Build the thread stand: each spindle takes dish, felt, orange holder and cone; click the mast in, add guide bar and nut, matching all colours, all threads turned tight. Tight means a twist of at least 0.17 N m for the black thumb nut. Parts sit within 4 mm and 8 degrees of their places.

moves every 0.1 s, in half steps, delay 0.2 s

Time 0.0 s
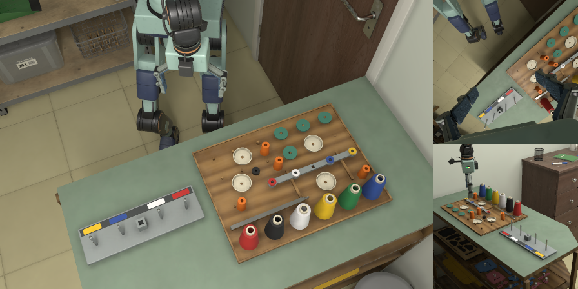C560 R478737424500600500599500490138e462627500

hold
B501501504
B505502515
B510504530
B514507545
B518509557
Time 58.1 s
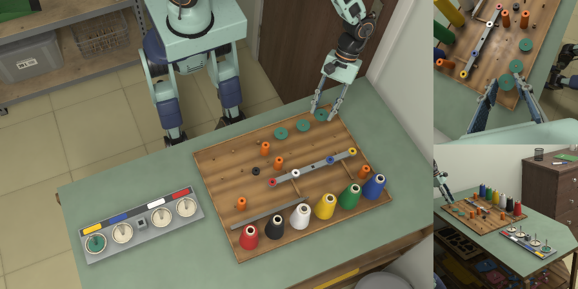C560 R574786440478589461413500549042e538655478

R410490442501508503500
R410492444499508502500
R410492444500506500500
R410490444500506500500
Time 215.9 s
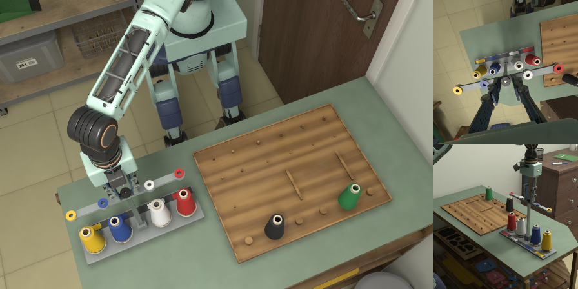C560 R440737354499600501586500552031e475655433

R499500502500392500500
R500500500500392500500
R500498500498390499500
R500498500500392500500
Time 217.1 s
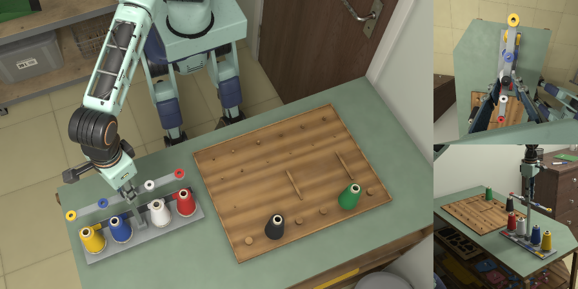C560 R440737354500600500429499571031e465652437

R500500500500500500500
hold
hold
hold
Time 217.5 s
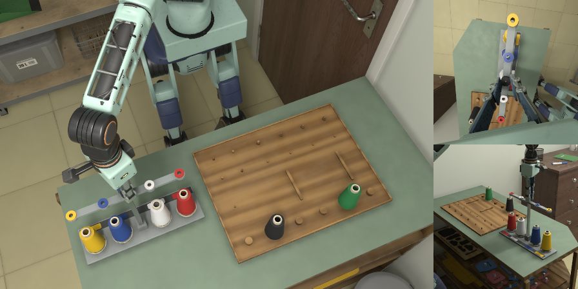C560 R440737354499600501430499571024e465652437

R500500500500524500504e511502497
R500500500500568500500
R500500500500598500500
R500500500500608500500
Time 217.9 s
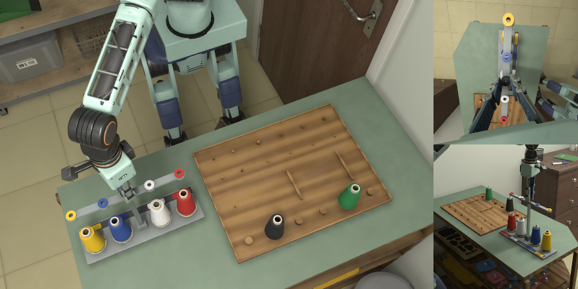C560 R440737354500600501435499576023e466652436

R500500500500608500500
R500500500500608500500
R500500500500608500500e524510492
R500500500500608500500
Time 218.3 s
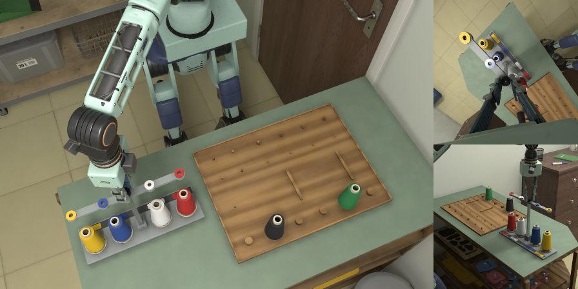C560 R440737354500600501516499599023e470653435

R500500500500608500500
R500500500500608500500
R500500500500610500500
R500500500500608500500e523512490
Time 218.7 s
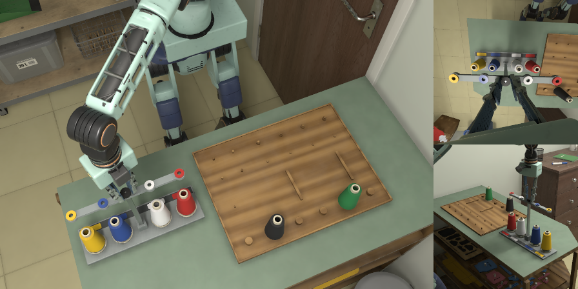C560 R440737354500600500583500556023e474655434

R500500500500608500500
R500500500500608500500
R500500500501610498500
R500500500501608498500
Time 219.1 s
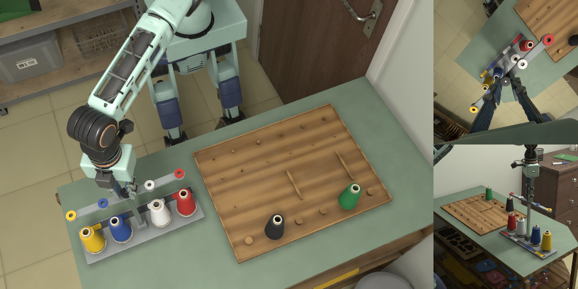C560 R440737354500600500598500478023e479657432

R500500500500608500500
R502502501500608500500e523516490
R500502500500610500500
R500502500502610501500
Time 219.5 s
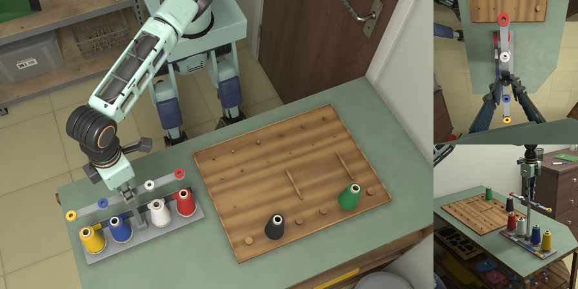C560 R440737354500600500551500414023e482660430

R500502500500610500500
R500502500500608500500
R500502500500608500500e518522487
R500502500500608500500
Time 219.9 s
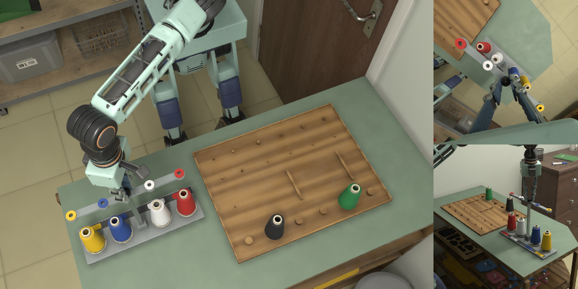C560 R440737354500600500472500404022e486663429

R500502500502608501500
R500502500501610498500
R500502500501608498500
R500502500500608500500e514522489
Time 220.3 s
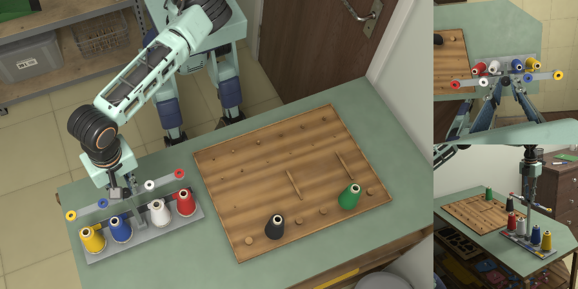C560 R440737354500600500411500455022e489667426

R500502500500584500500
R500502500500542500500
hold
hold
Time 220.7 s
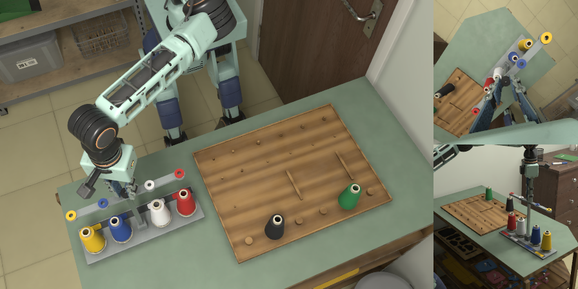C560 R440737354499600500402499520022e492670425

R500502500501500498510
R500502500501500498508
hold
hold
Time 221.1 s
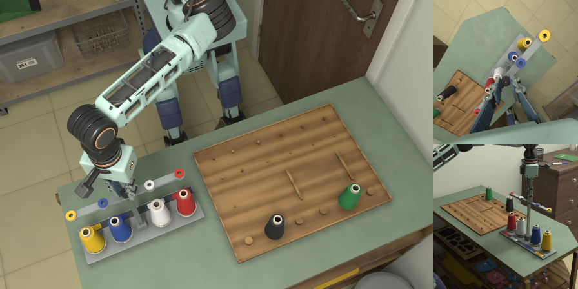C560 R440738354500600500402500522025e492671425

R500498500500492500500
R498498499500454500500
R498500499499410502500
R500500500499390502500
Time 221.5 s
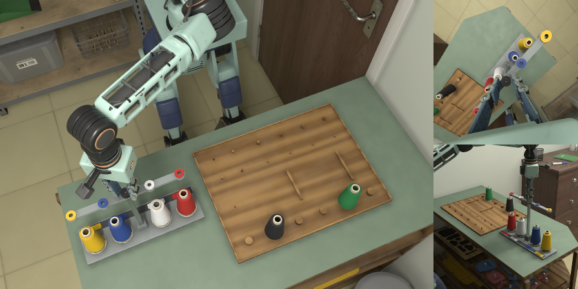C560 R440738354500600500401500516031e491671425

R502500501500388500500e490484506
R500500500500386500500
R500500500500388500500
R500498500500388500500
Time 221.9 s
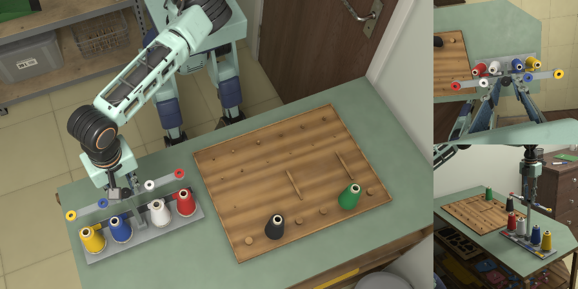C560 R440738354500600500420500440031e489667426

R500498500500388500500e486488509
R500500500500386500500
R500500500500388500500
R500498500500388500500
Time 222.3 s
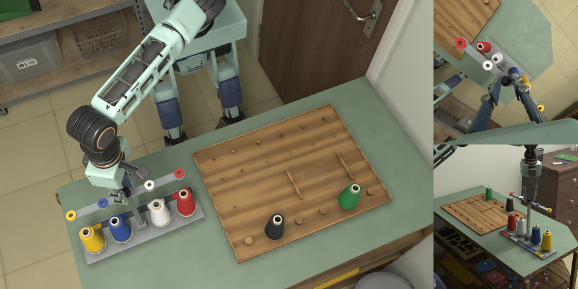C560 R440738354500600501493501400031e486663428

R500500500500388500500
R501500498498386499500e487488507
R500500500500388500500
R502500501500388500500
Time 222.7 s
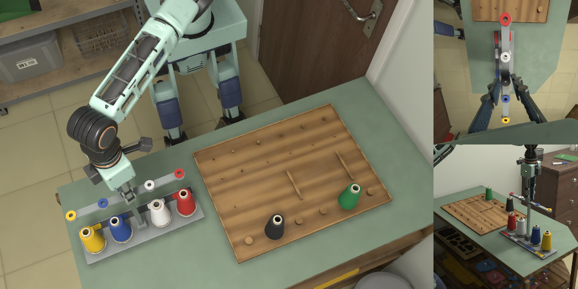C560 R440737353500600501570501429031e482660430

R500498500500388500500
R499500502500388500500
R500500500500394500500
R500500500500434500500
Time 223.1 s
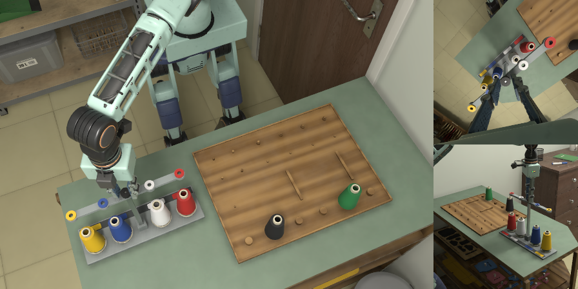C560 R440737354500600501600500505031e478657432

hold
hold
R500500500500500500500
hold
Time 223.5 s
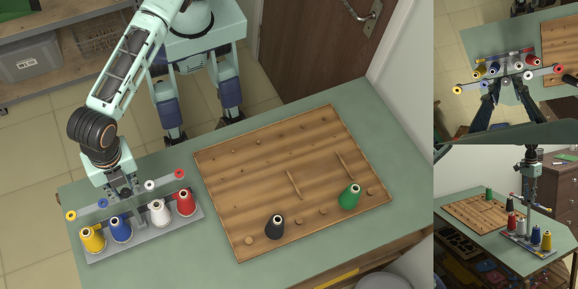C560 R440737354500600501590500543031e475656433

hold
R500500500500500500486
hold
hold
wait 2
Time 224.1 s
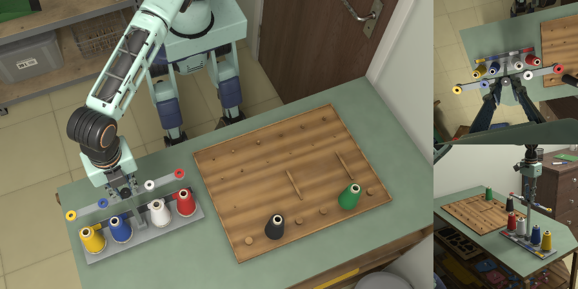C560 R440737354500600501590500544024e475656433

hold
R500500500500508500500
R500500500500548500500
R500500500500590500500e522510493
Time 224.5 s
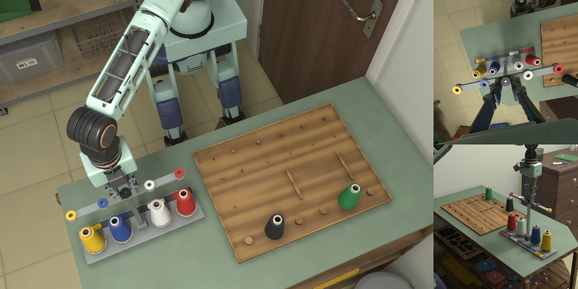C560 R440737354500600501590500543023e475656433

R500500500500610500500
R500500500500614500500
R500500500500614500500
R500500500502614501500
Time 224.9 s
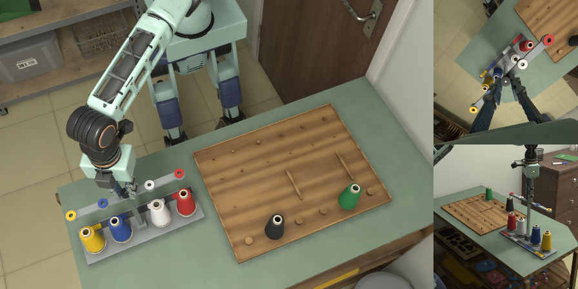C560 R440737354500600500598500478023e478657432

R500502500502614501500e522518489
R500502500500614500500
R500502500500614500500
R500502500500614500500e519520490
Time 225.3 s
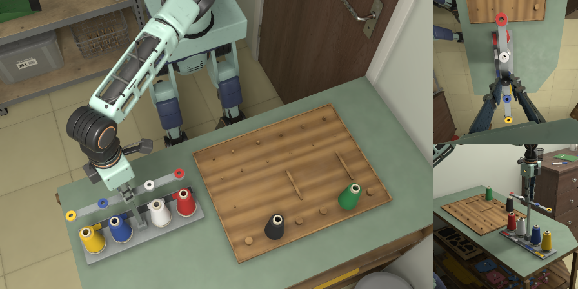C560 R440737354500600501548501412023e482660430

R500502500500614500500
R500502500500608500500
R500502500500570500504
hold
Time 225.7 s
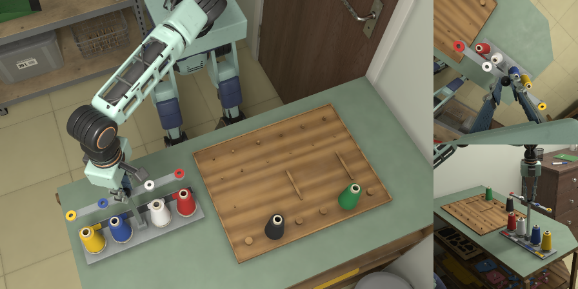C560 R440737354500600500476500403023e486664428

hold
R500502500500502500500
hold
hold
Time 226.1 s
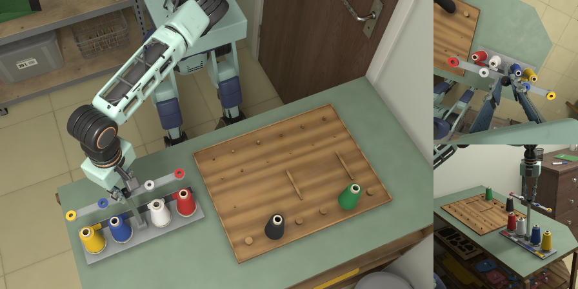C560 R440738354500600500448500414024e487665428

R500502500500532500500
R500502500500558500500
R500502500500544500500
hold
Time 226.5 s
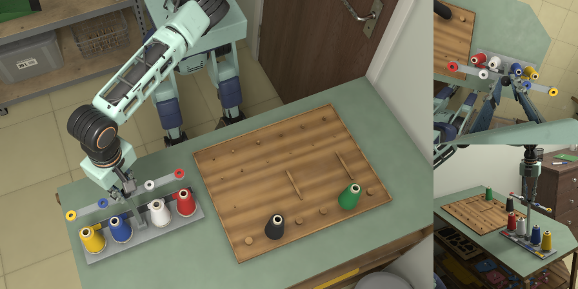C560 R440738354500600500435500424024e488665428

hold
R500500500501530498500e505512494
R500500500501556498500
R501500498500544500500
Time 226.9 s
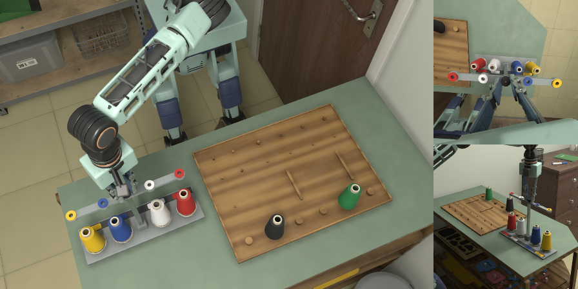C560 R440738354500600500426500433023e488666427

hold
hold
R500498500500502500500
R500498500500508500500
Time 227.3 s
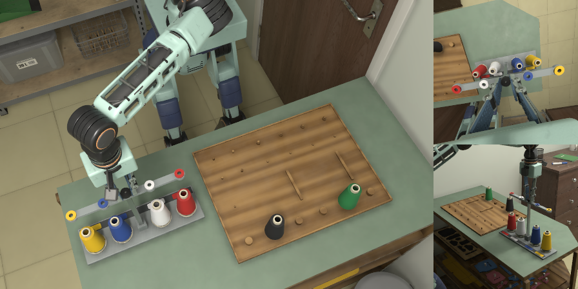C560 R440738354500600500411500455023e490668426

R500498500500532500500
R500498500500554500500
R500498500500542500500
R500498500500518500500
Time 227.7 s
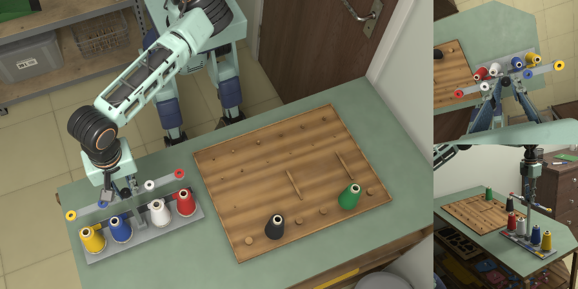C560 R440738353500600500405500469024e490668426

R500498500
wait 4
R499496502
hold
hold
R500496500500532500500
R500496500500558500500
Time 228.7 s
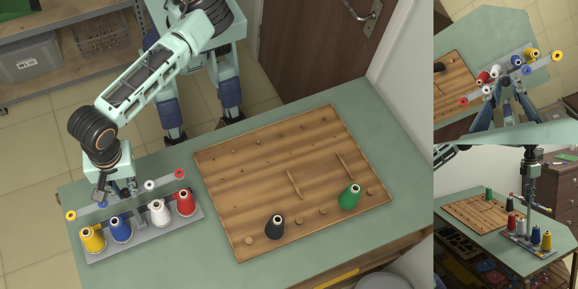C560 R440738354500600500402500482023e490669426

R500496500500542500500
R499496502500514500500
R499496502500502500504
hold
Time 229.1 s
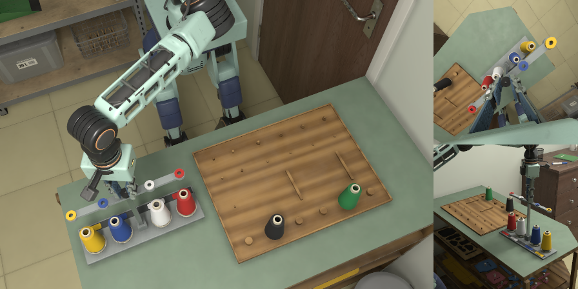C560 R440738353500600500400500507023e491670425

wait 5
R499494502
R500494504
hold
hold
R498494504500500500514
hold
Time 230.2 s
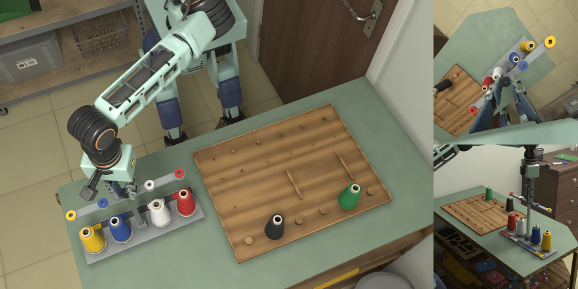C560 R440738353500600500400500510022e491669425

hold
hold
R503498499
R502478501
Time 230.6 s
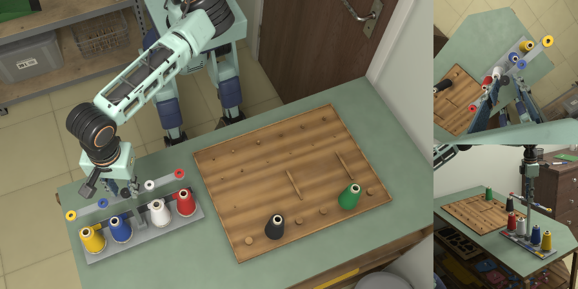C560 R440737354500600500400500510036e491669426

R496454507e495490504
R485448533
R475456561
R467472586
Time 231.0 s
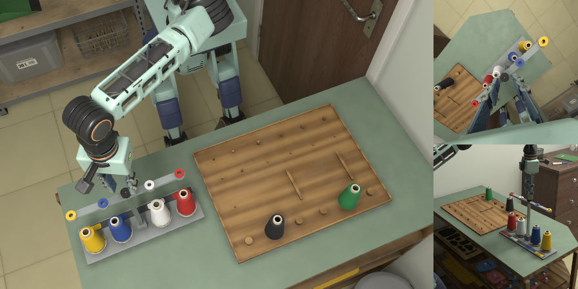C560 R439731355500600500400500509036e490668426

R462486595
R460494599
R462496595e514466534
R469498577
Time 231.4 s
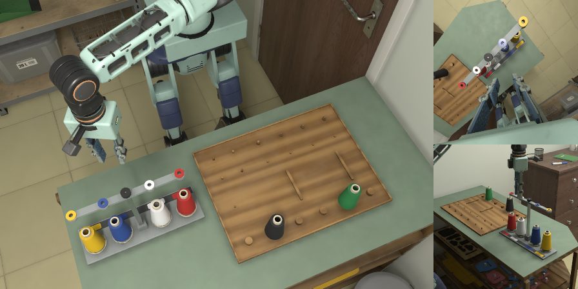C560 R432725374500600499400500510036e494658434

R479498550
R490500524
R496500507
hold
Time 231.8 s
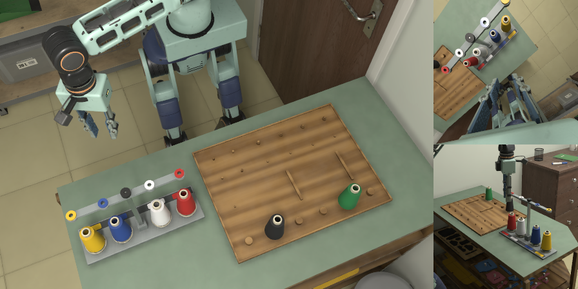C560 R426725388500600499400500510036e496651441

hold
hold
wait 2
R501502498
R501504498
